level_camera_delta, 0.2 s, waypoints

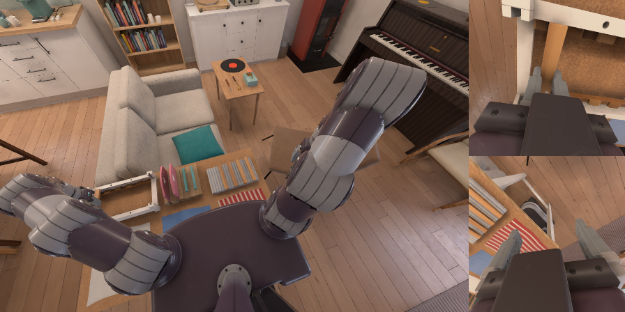R 310 608 348, -1 100 -1, 98 0 -19, 94. L -675 786 207, 1 100 -1, 95 0 30, 21. Base. Camera 860, 0 85 52, 100 0 0

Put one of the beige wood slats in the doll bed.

R500500500500500500500 L500502499500500500479 B500500500
